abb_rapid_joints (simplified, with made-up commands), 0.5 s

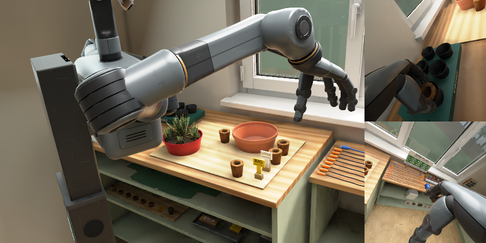R joints 87 146 -72 136 113 -60 12, 382 -449 1204, 0 0 -100, 100 0 0, 96, tips 17 -13 122, 29 106 123, 6 107 125, -18 107 121. L joints 12 96 -43 63 151 -46 -71, 422 683 881, 0 -1 -100, -96 29 -1, 44, tips 16 -11 124, 26 -71 125, 6 -71 125, -14 -43 57. Torso joints 687. Base. Camera -189 -998 1520, 37 84 -39, 89 -44 -10
T_ROB_R: MoveAbsJ [86.9,146.3,-71.8,136.1,112.6,-60.0,12.2], v10, fine, tool0;
T_ROB_R: g_MoveTo 96.0;
T_ROB_R: Set_thumb [16.8,-12.7,121.9];
T_ROB_R: Set_index [29.1,106.0,123.5];
T_ROB_R: Set_middle [5.6,107.0,124.6];
T_ROB_R: Set_ring [-18.0,106.8,121.1];
T_ROB_L: MoveAbsJ [11.6,95.5,-42.9,62.6,150.7,-45.7,-71.5], v10, fine, tool0;
T_ROB_L: g_MoveTo 43.7;
T_ROB_L: Set_thumb [16.5,-11.2,123.8];
T_ROB_L: Set_index [25.7,-71.3,124.8];
T_ROB_L: Set_middle [5.6,-71.5,124.9];
T_ROB_L: Set_ring [-13.5,-42.6,56.6];
Set_torso [686.6];
Set_base [0.0,0.0,0.0];

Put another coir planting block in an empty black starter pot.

T_ROB_R: MoveAbsJ [86.9,146.3,-71.9,136.1,112.7,-60.0,12.0], v10, fine, tool0;
T_ROB_R: Set_index [29.1,105.9,123.5];
T_ROB_L: MoveAbsJ [10.6,99.4,-42.2,66.1,152.1,-45.6,-69.8], v50, fine, tool0;
T_ROB_L: g_MoveTo 75.0;
T_ROB_L: Set_thumb [16.8,2.3,123.8];
T_ROB_L: Set_index [27.6,-91.8,124.8];
T_ROB_L: Set_middle [5.6,-93.2,124.9];
T_ROB_L: Set_ring [-13.5,-40.4,63.5];
